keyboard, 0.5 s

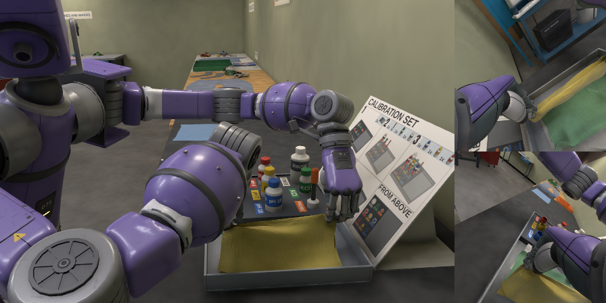R -15 380 597, 0 100 -1, -4 1 100, 0, tips 13 42 124, 21 48 125, 6 52 126, -13 47 122. L 202 379 607, 0 100 8, -4 -8 100, 0, tips 13 -41 124, 21 -49 125, 3 -48 126, -12 -47 121. Base. Camera 480, -1 36 93, 100 3 0

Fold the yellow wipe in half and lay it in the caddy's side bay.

R> a1 f20 w25 L> a2 f20 w25 i2
